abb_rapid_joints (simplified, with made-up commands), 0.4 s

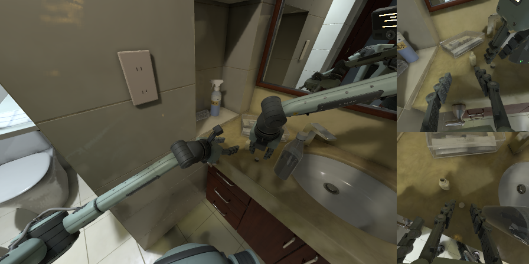R joints -44 118 30 132 -111 74 118, 455 -347 745, 27 -32 -91, -77 -64 0, 38. L joints 44 12 -67 107 -153 46 22, 518 -239 757, 44 -80 -41, -88 -48 0, 58. Torso joints 241. Camera 153 -21 1117, 78 -20 -59, -25 -97 0
T_ROB_R: MoveAbsJ [-43.7,118.2,30.0,132.2,-110.7,74.0,117.5], v10, fine, tool0;
T_ROB_R: g_MoveTo 38.4;
T_ROB_L: MoveAbsJ [44.4,12.4,-67.1,106.6,-152.8,45.7,21.7], v10, fine, tool0;
T_ROB_L: g_MoveTo 58.5;
Set_torso [241.2];

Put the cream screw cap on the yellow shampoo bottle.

T_ROB_R: MoveAbsJ [-48.6,119.4,28.8,130.7,-115.3,70.6,120.3], v80, fine, tool0;
